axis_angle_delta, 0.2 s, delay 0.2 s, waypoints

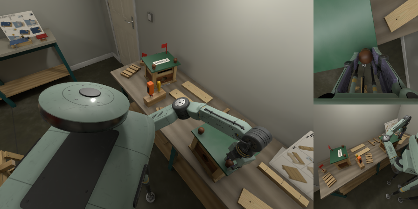R 210 -549 249, 0 -1 -100, -87 -49 0, 33. Base. Camera -102 -267 957, 63 16 -76, 24 -97 0

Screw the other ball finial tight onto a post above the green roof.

position: 0.1 -0.1 -0.1; rotation: 0.01 -0.01 -1.00 52.7; gripper: 0.0
base: 0.0 0.0 0.0
